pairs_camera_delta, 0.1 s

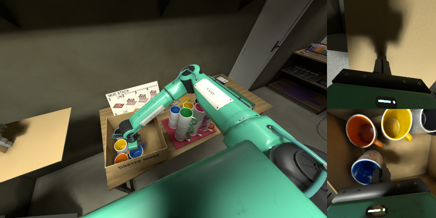R -171 231 673, -2 66 75, -28 -73 63, 6. L -662 150 460, 0 67 74, 92 -29 27, 2. Base. Head -22 48. Camera 803, 0 -67 -75

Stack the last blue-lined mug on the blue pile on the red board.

R: position x=+0 y=-36 z=-40 rotation rx=-0.2 ry=+0.1 rz=-0.1 grip=-6 | L: position x=+0 y=+0 z=+0 grip=-2 | base forward=+0 left=+0 turn_left=+0.0
